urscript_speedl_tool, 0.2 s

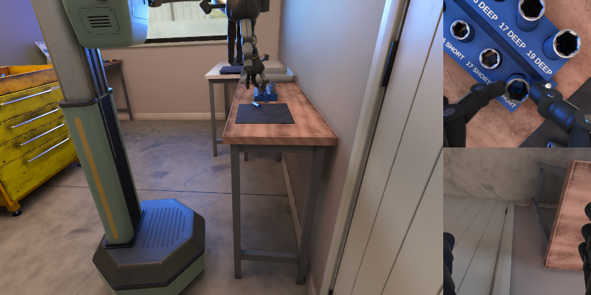R 49 65 605, 0 100 0, -5 0 100, 126, tips 0 -75 145, 23 74 147, 0 74 147, -23 74 147. L 187 262 1198, 30 93 20, 54 0 -84, 19, tips 0 20 144, 23 -86 142, 0 -17 146, -23 -81 144. Base. Camera 1128, -2 44 90, 100 5 0

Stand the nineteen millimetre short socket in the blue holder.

speedl(in_tool([0.000, 0.000, 0.000, 0.00, 0.00, 0.00]), a=5) # right
rq_move(0) # right
set_thumb([0.000, 0.000, 0.000]) # right
set_index([0.000, 0.000, 0.000]) # right
set_middle([0.000, 0.000, 0.000]) # right
set_ring([0.000, 0.000, 0.000]) # right
speedl(in_tool([-0.006, 0.002, 0.021, 0.04, 0.01, 0.01]), a=5) # left
rq_move(247) # left
set_thumb([0.000, 0.000, 0.000]) # left
set_index([0.000, 0.000, 0.000]) # left
set_middle([0.000, 0.000, 0.000]) # left
set_ring([0.000, 0.000, 0.000]) # left
set_base([0.000, 0.000, 0.00])
